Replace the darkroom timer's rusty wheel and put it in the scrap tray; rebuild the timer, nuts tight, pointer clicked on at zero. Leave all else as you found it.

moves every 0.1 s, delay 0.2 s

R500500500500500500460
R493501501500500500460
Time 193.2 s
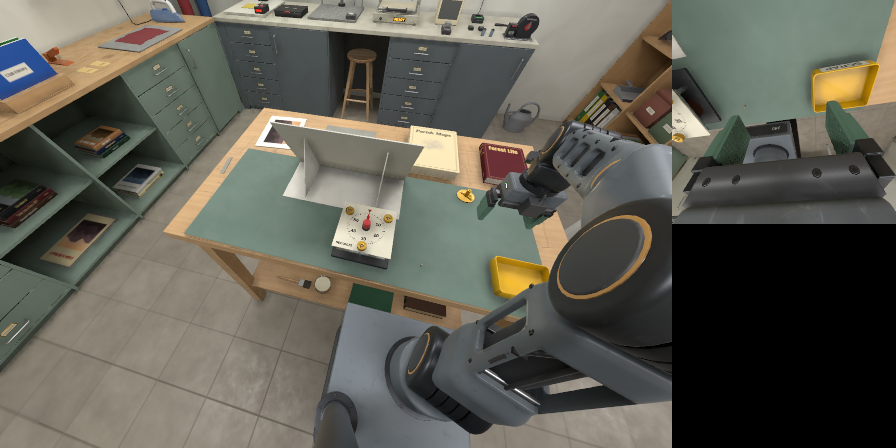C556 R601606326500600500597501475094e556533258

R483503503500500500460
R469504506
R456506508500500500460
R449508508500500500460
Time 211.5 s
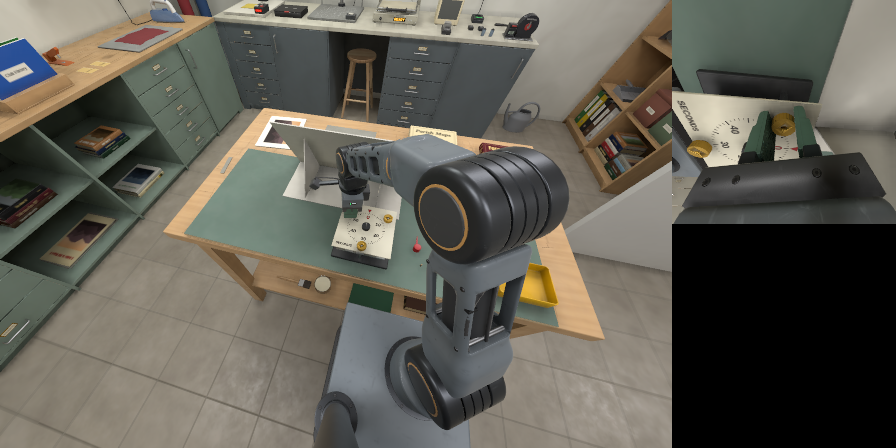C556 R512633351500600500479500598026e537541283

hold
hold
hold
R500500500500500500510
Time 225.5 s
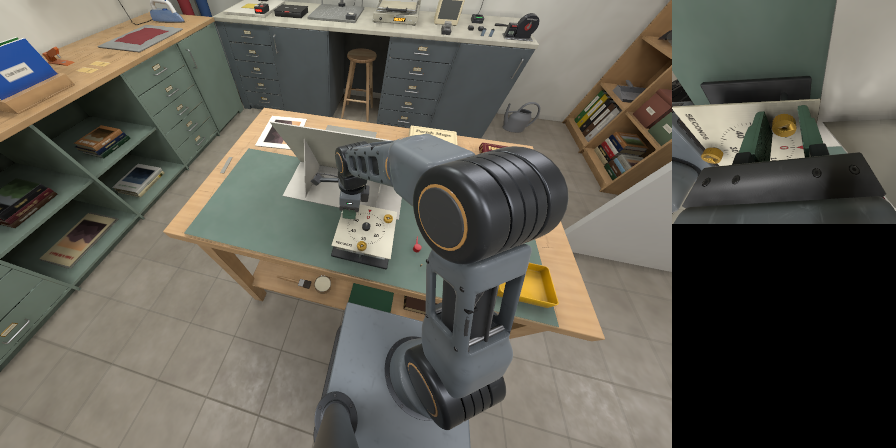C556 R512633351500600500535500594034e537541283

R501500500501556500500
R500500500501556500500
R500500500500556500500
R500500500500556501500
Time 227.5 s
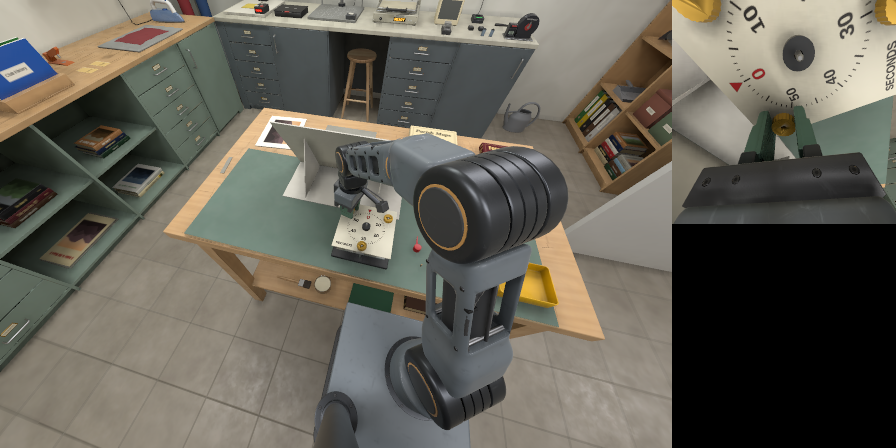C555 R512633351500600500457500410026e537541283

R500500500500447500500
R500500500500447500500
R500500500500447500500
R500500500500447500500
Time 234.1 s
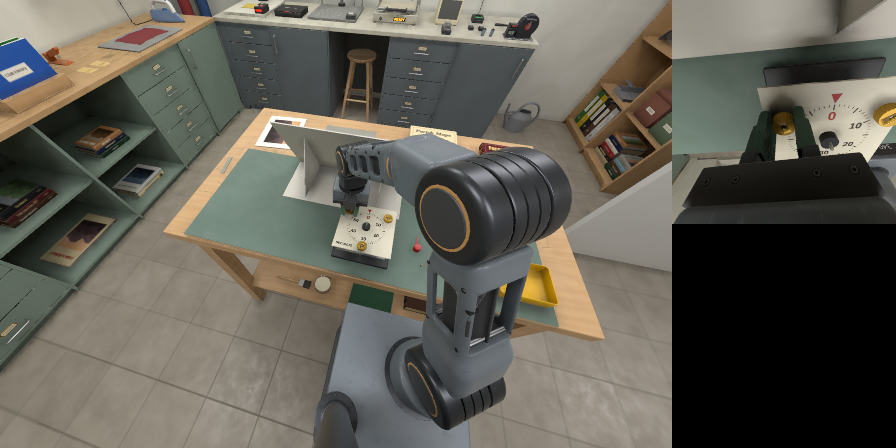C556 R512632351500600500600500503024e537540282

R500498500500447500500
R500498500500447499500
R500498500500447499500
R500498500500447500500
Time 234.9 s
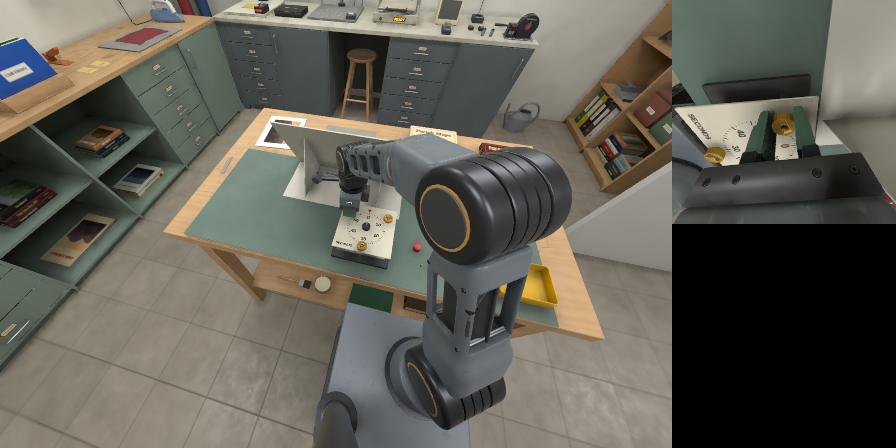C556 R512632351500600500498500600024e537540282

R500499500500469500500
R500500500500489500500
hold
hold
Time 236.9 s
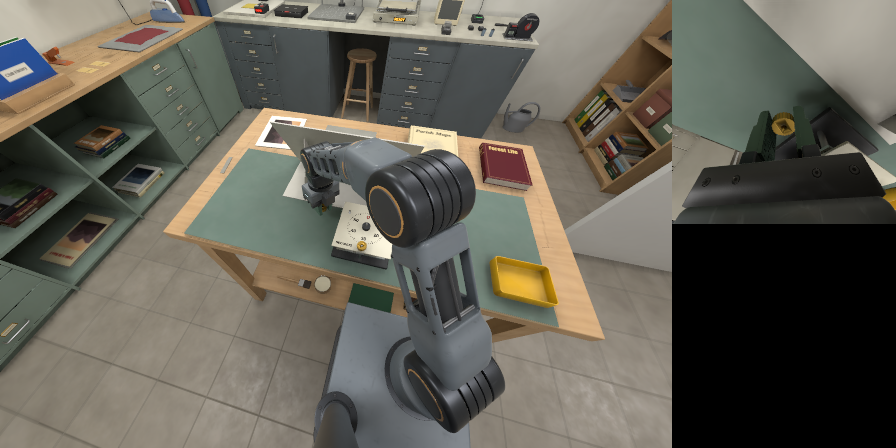C556 R489640359500600500590500543024e524552295

R482517506500538500500
R485516505501528500500
R491513503501516500500
R497510501
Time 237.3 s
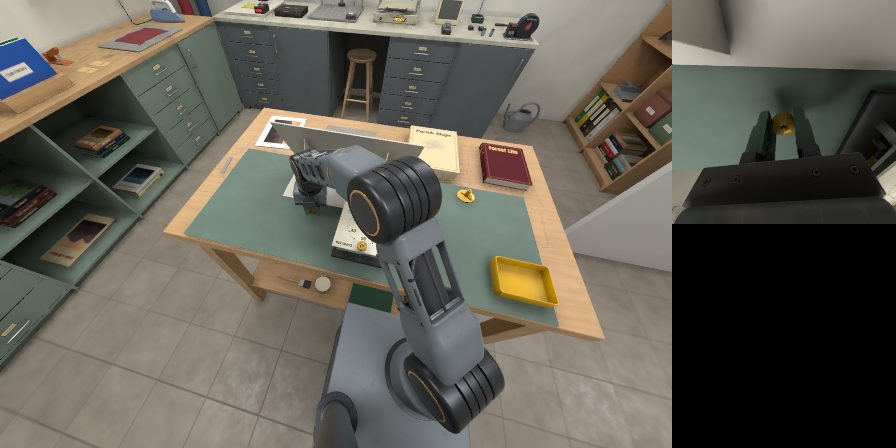C556 R480648362500600499599500484024e519558299

R500506500500501501500
hold
hold
R500500500
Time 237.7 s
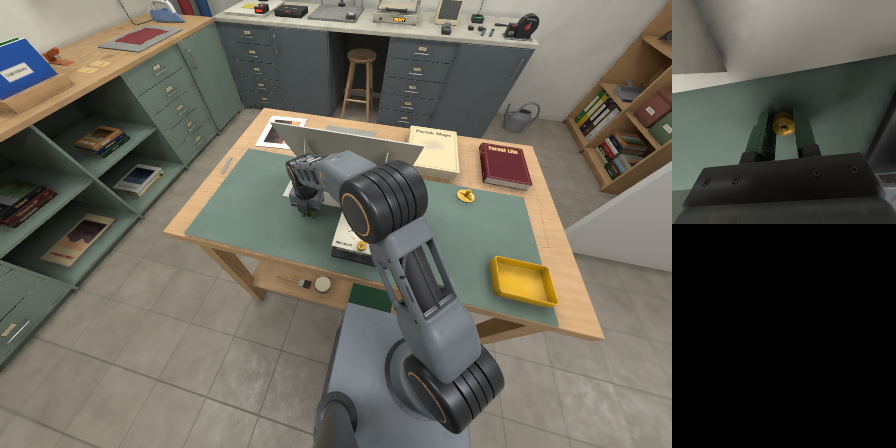C555 R479651362500600500597500475024e518560300

hold
hold
hold
R500500500500500500511
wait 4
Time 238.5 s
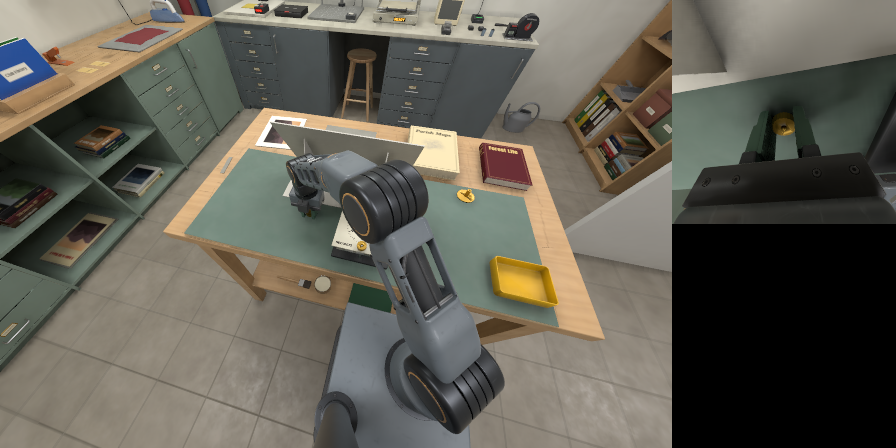C556 R479651362500600500597500475030e518560300

hold
hold
R500493500
R501484500500501500500
R507475494500510500500
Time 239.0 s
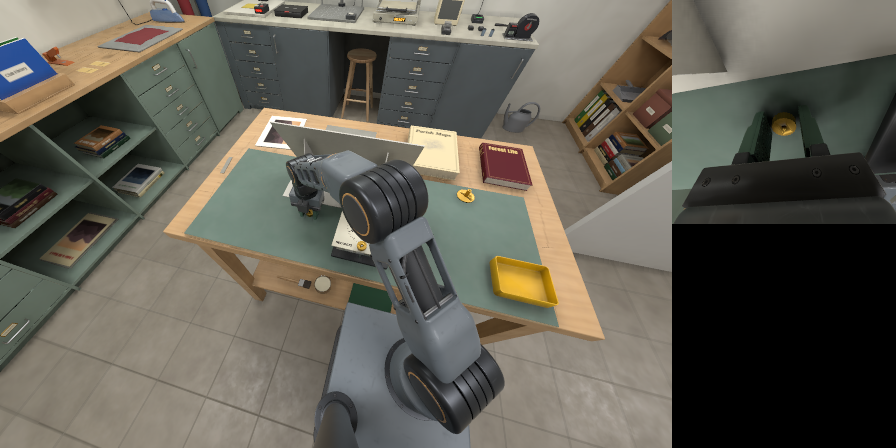C556 R479650362500600500597500475035e519559300

R515472485500522500500
R522472477500534500500
R526476473500543500500
R527481472500547500500
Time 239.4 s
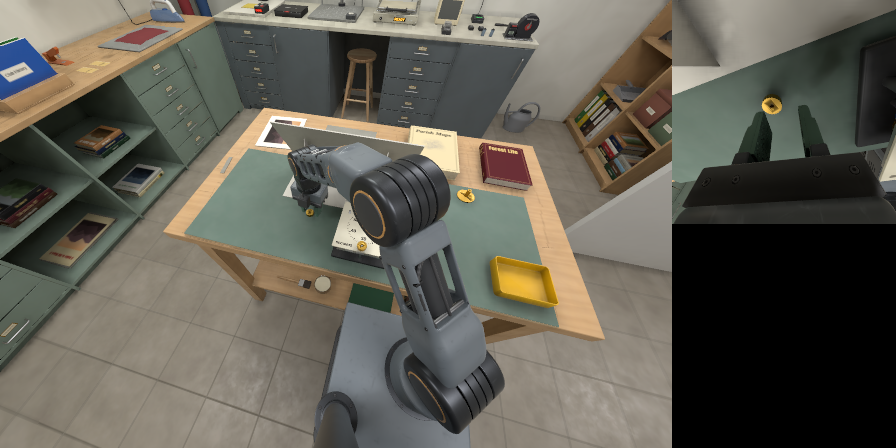C555 R484639357500600500585501448035e524550293

R526485472499547500500
R526488473499548500500
R526489474500548499500
R526490474500547499500
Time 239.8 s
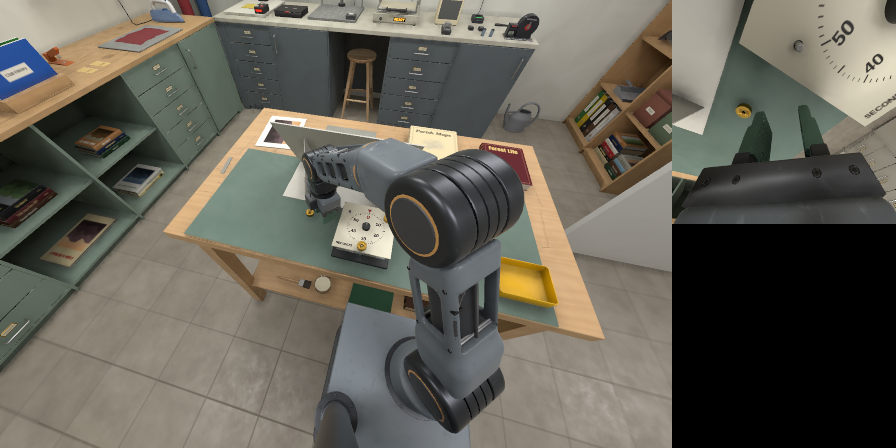C556 R496632345499600500532500405035e532541281

R526491473499547500500
R528491471499548500500
R529492469500547500500
R529495469500541500500
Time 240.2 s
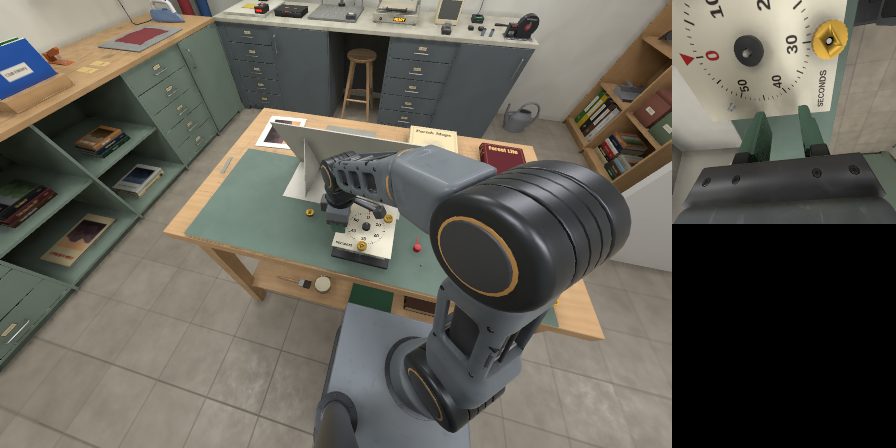C556 R507628334500600500463500407035e540535268

R527498472500534500500
R520503480499523499500
R511507489499512499500
R504507496500505500500
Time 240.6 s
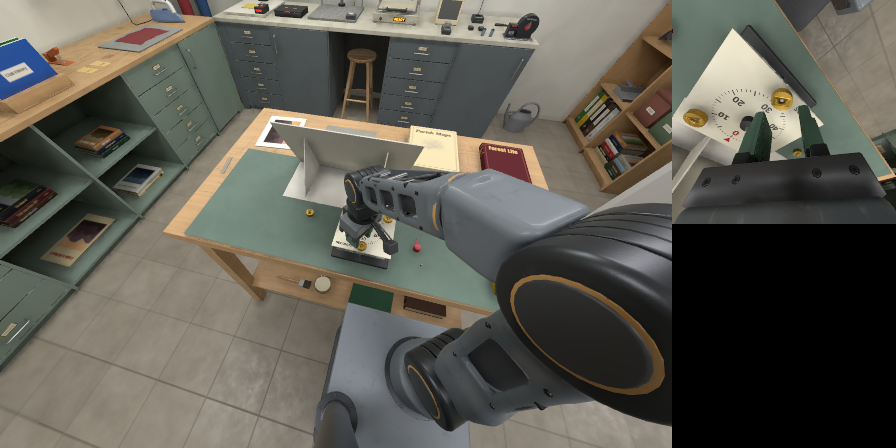C555 R518627322500600500423500437035e546532257

R501503499500501500500
hold
hold
hold
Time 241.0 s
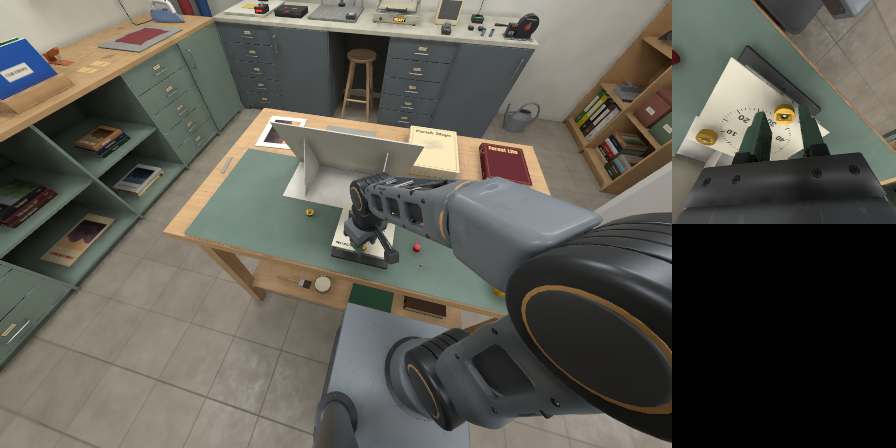C556 R519629321500600500420500440035e546532256

R500506499
R500511499
R500512500
R500509500500500500484
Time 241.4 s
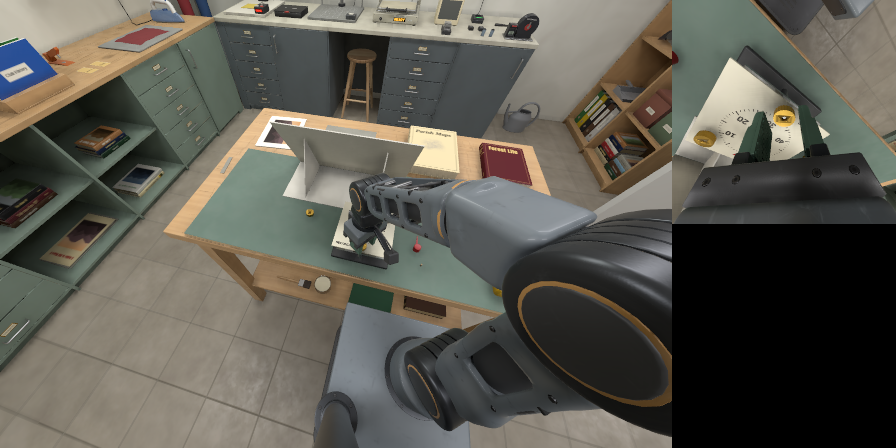C556 R519631321500600500420500440035e546532257

R500505500
hold
hold
hold
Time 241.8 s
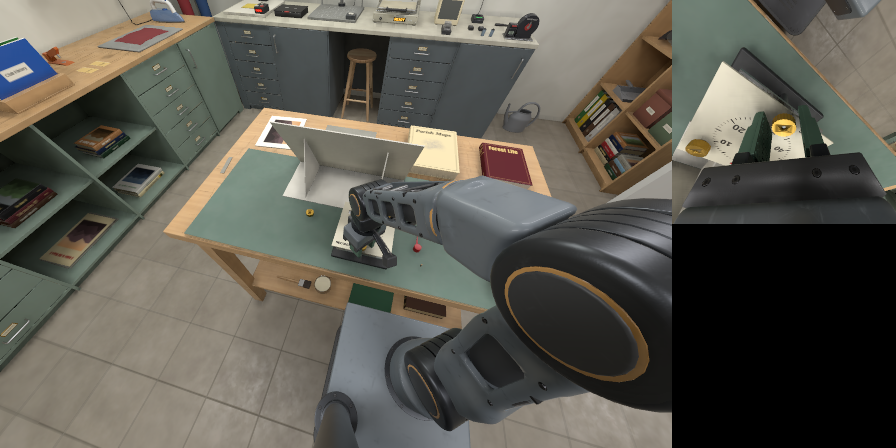C556 R519634321500600500420500440027e545533259

hold
R500500500500497500500
R500500500500478500500
R500500500500457500500
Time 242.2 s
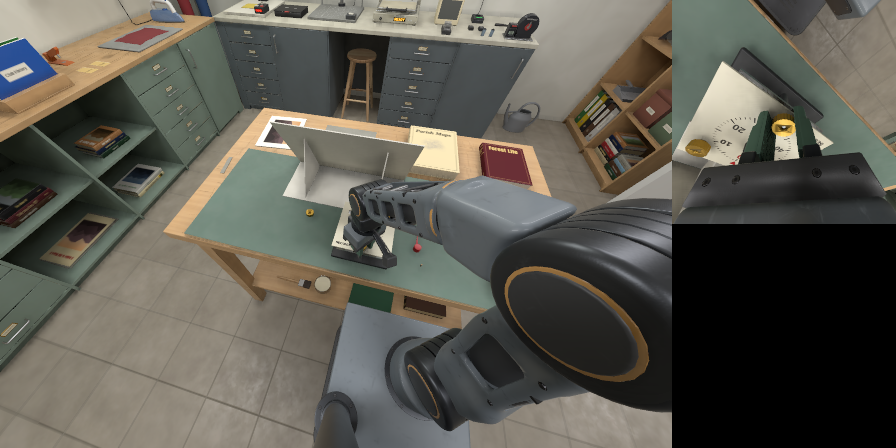C556 R519634321500600500421500439026e545533259

R500500500500446500500
R500500500500445500500
R500500500500445500500
R500500500500445500500
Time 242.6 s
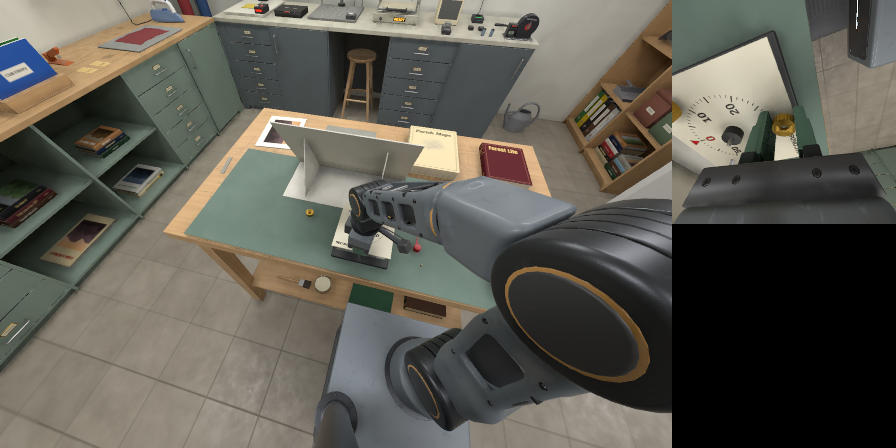C556 R519634321500600500479500402026e545533259

R500500500500445500500
R500500500500445500500
R500500500500444500500
R500500500500445499500
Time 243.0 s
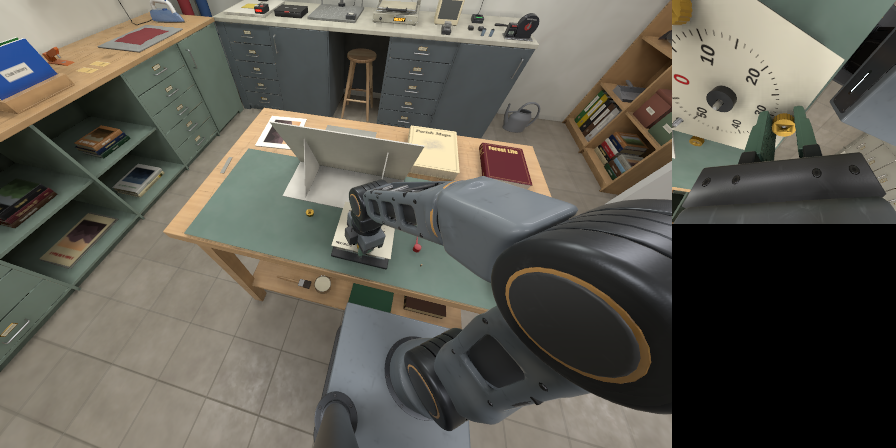C556 R519634321500600500557500418026e545533259

R500500500500445499500
R500500500499445500500
R500500500499445500500
R500500500500445499500
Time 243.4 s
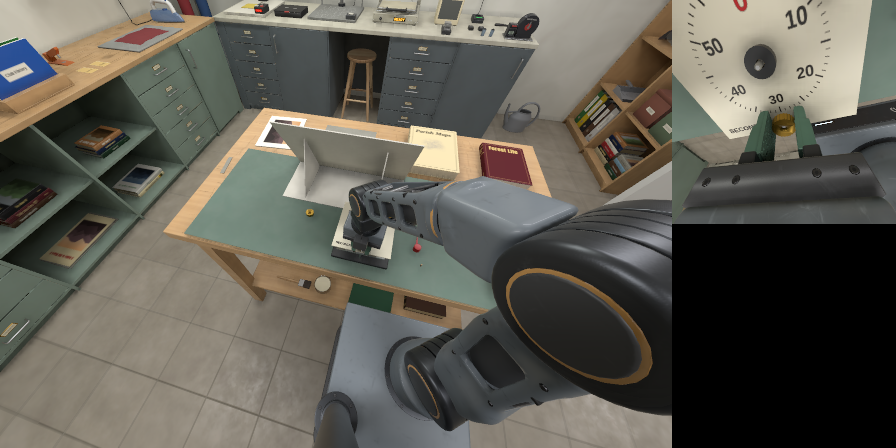C556 R519634321500600500599500485026e545533259

R500500500500445499500
R500500500500445500500
R500500500500445500500
R500500500500445500500
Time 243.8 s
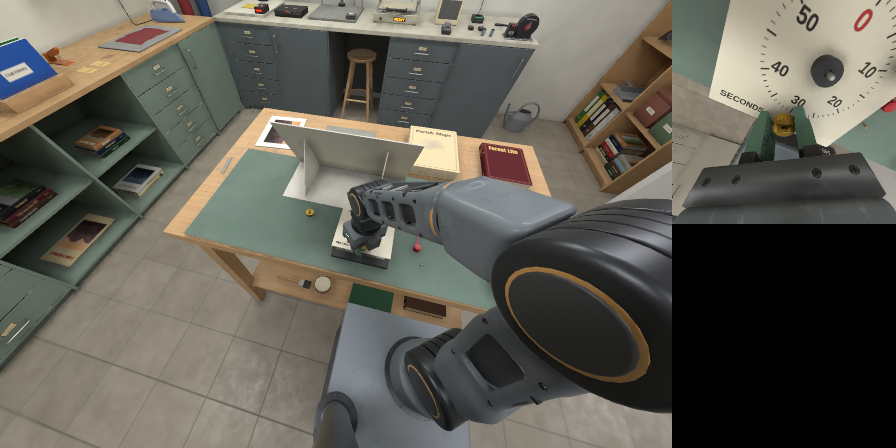C556 R519634321500600500579500562026e545533259

R500500500500445499500
R500500500500445499500
R500500500500444500500
R500500500500444500500
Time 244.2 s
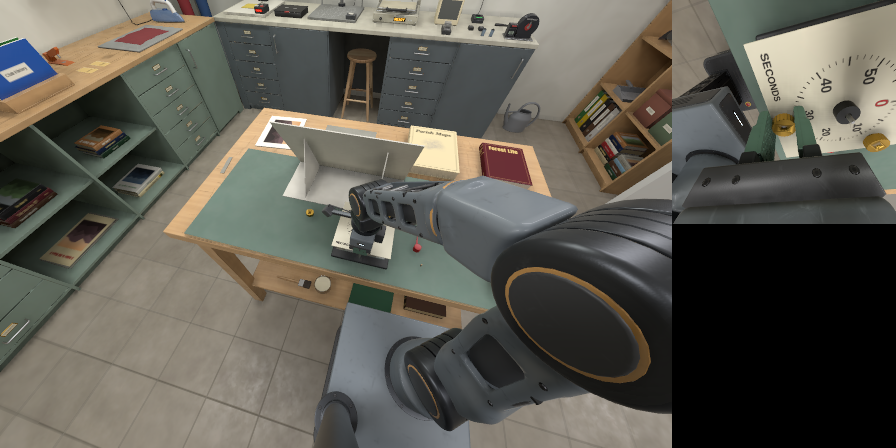C556 R519634321500600500510500600026e545533259

R500500500500445500500
R500500500500449500510
R500500500500467500508
hold
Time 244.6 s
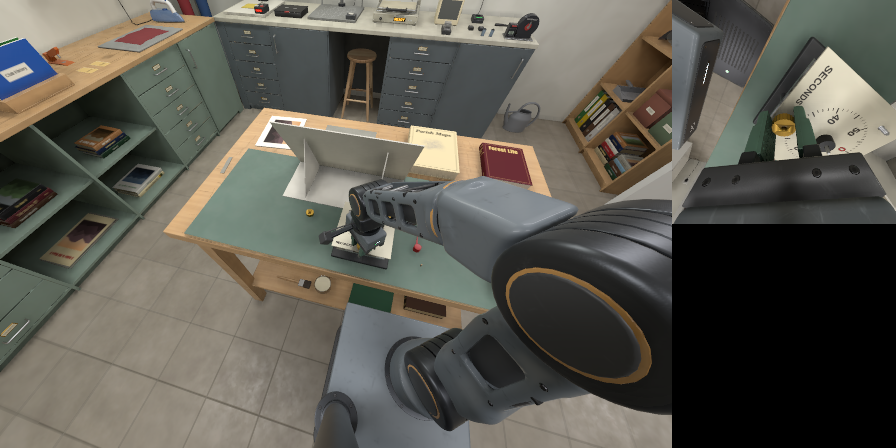C555 R519634321500600500435500576026e545533259

hold
R500500500500500500500
hold
hold
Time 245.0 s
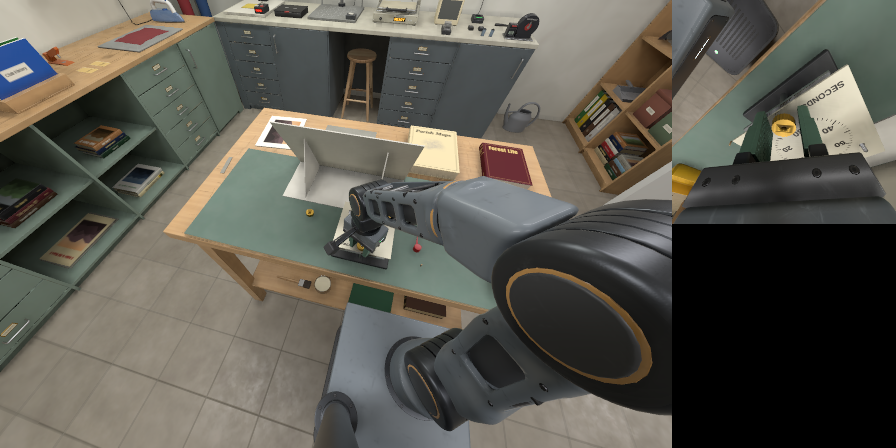C556 R519634321500600500427500569034e545533259

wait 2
R500499500500521500500
R500499500500542500500
R500500500500551500500
R501500500500552500500
R501500500500552500500
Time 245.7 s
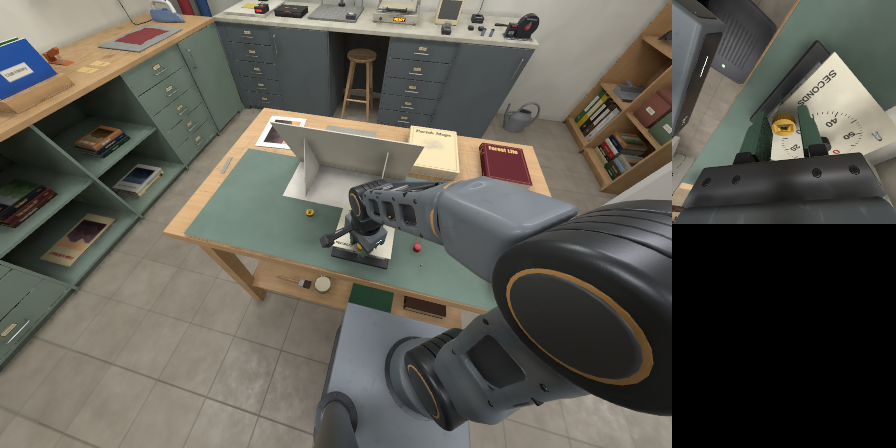C555 R519633321500600500459500591034e545533259

R500500500500551500500
R500500500500551500500
R500500500500551500500
R500500500500551500500
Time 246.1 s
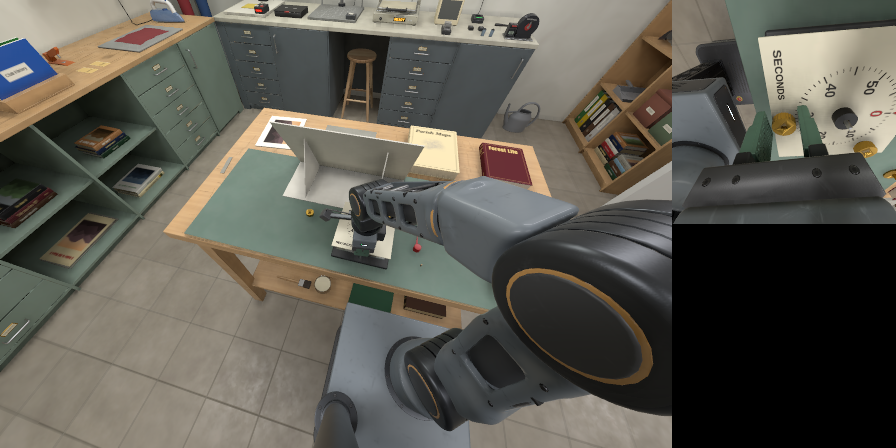C556 R519633321500600500533500594034e545533259

R500500500500551500500
R500500500500551500500
R500500500500552500500
R500500500501552500500
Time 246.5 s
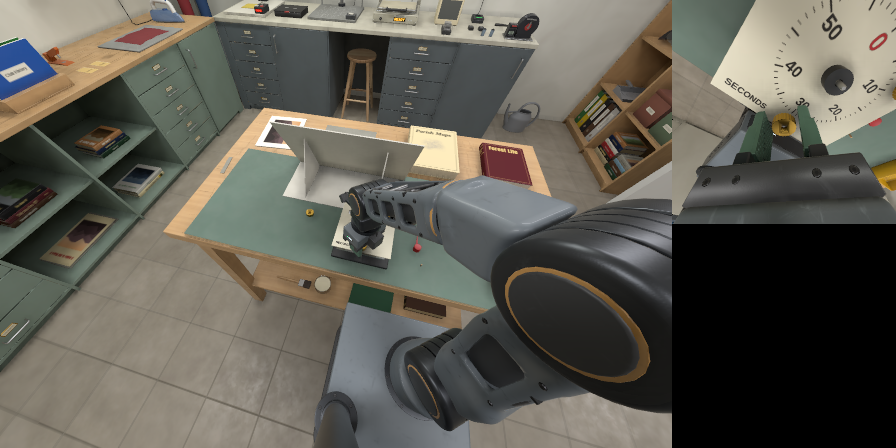C556 R519633321500600500589500546034e545533259

R500500500501551500500
R500500500500551500500
R500500500500552500500
R500500500500551500500
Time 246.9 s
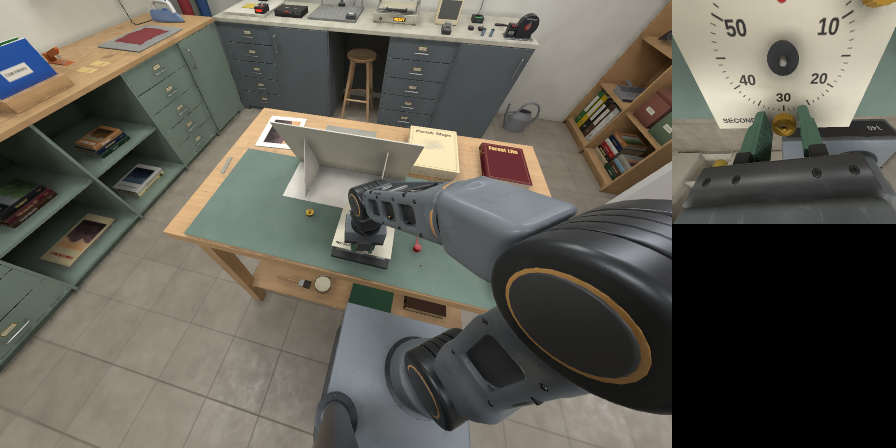C555 R519633321500600500596500472034e545533259

R500500500501551500500
R500500500501551500500
R500500500500551501500
R500500500500551501500
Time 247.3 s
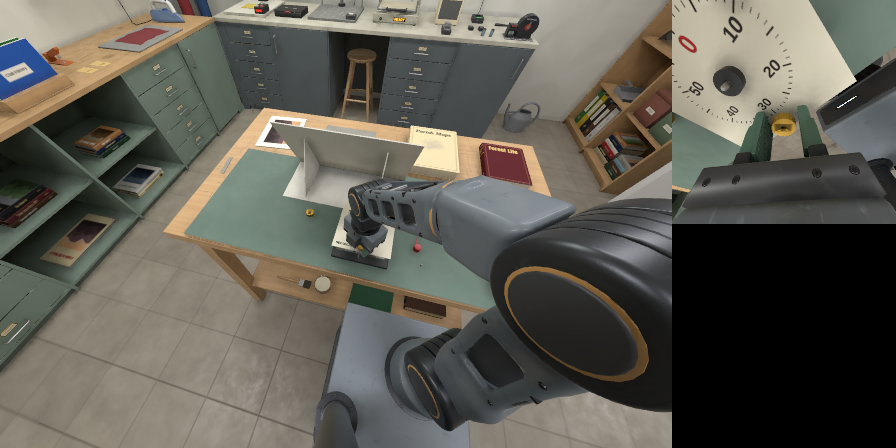C556 R519634321501600500550500414034e545533259

R500500500500550500487
R500500500500539500500
R500500500500525500500
R501500500500512500500
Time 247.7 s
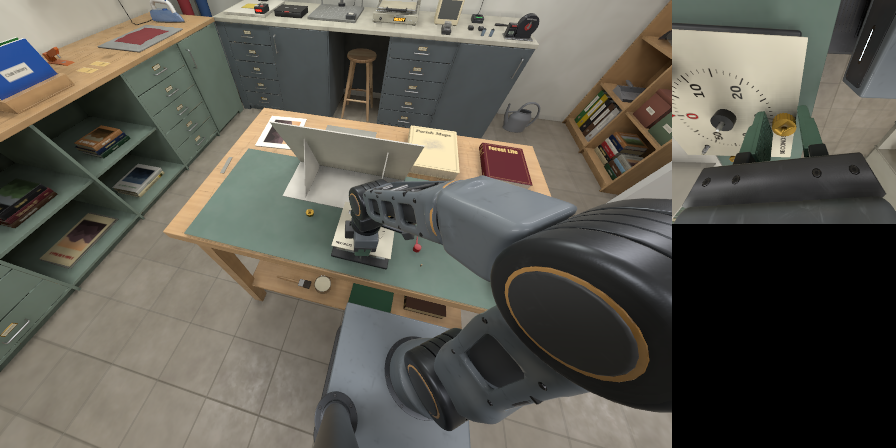C556 R519634321500600500480500402033e545533259

R500500500500500500500
R500500500500479500500
R500499500500458500500
R500499500500448500500
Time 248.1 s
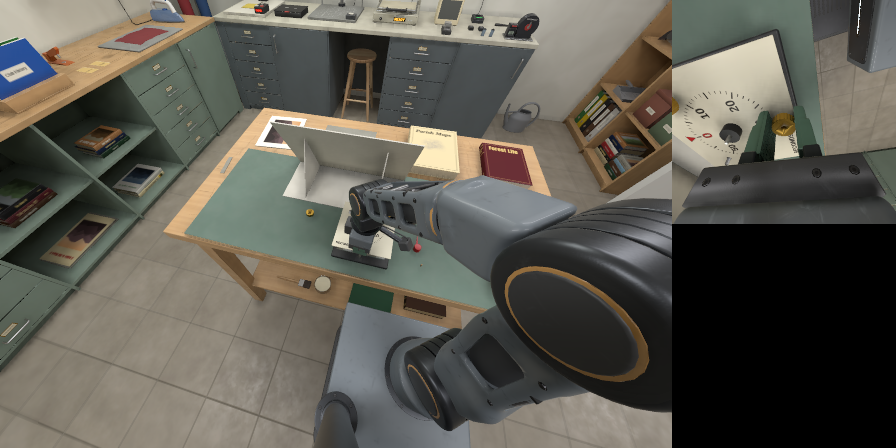C556 R519634321500600500470500405026e545533259

R500499500500447500500
R500499500500447500500
R500499500500447500500
R500500500500447500500
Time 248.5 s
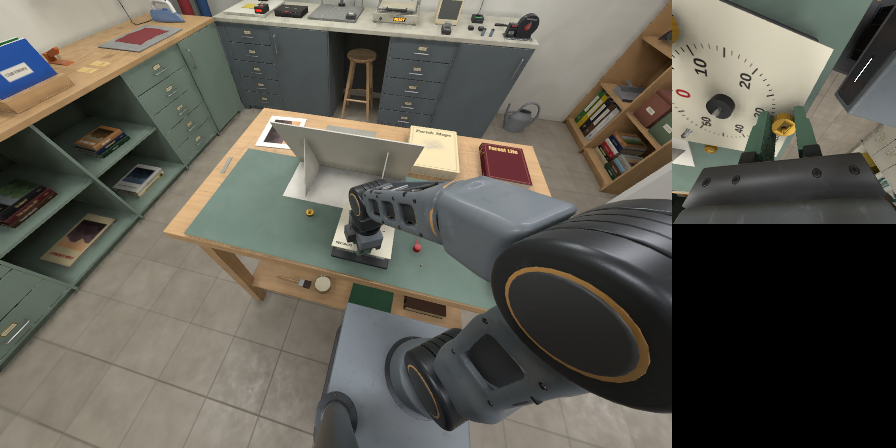C556 R519634321500600500543500410026e545533259

R500500500500447500500
R500500500500447500500
R500499500500447500500
R500499500500447500500
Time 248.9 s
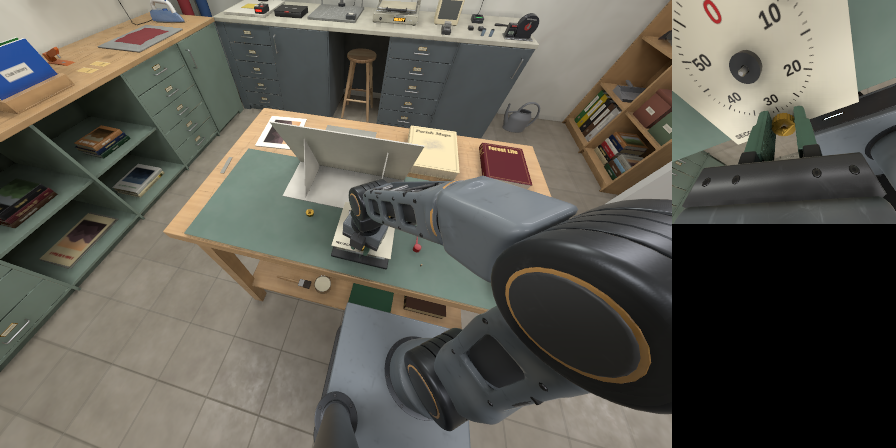C555 R519634321500600500594500466026e545533259

R500499500500447500500
R500499500500446500500
R500500500500447500500
R500500500500447499500
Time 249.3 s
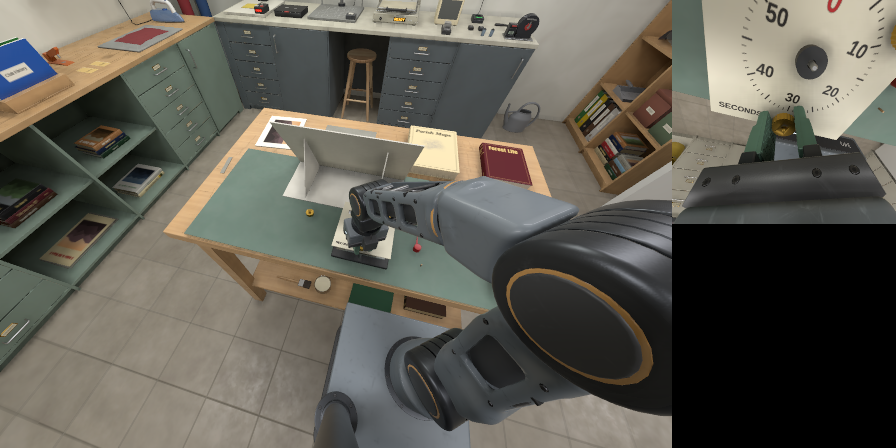C556 R519633321500600500591500542026e545533259

R500499500500447499500
R500499500500447500500
R500499500500447500500
R500499500500446500500
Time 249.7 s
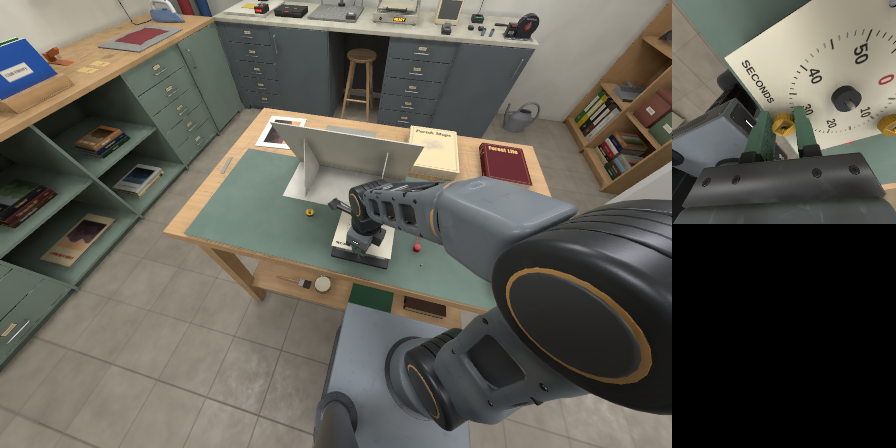C556 R519633321500600500535500594026e545533259

R500500500500446500500
R500499500500447500500
R500499500500451500500
R500500500500469500500
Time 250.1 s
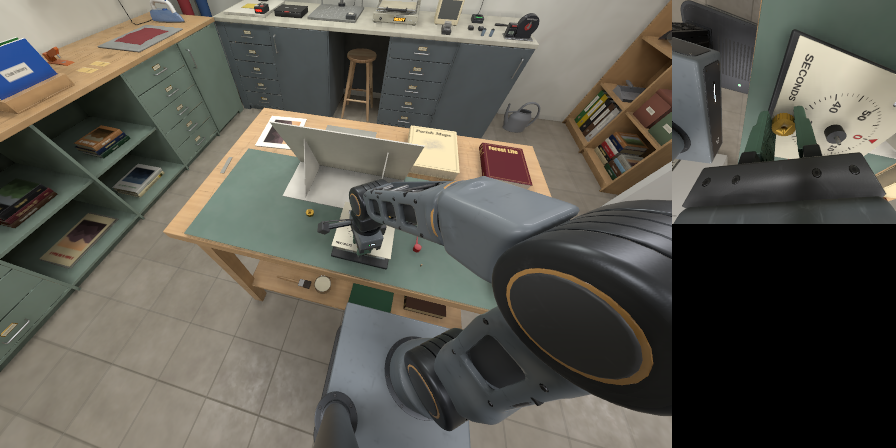C556 R519633321500600500458500591026e545533259

R500500500500488500500
hold
hold
R500500500500500500510
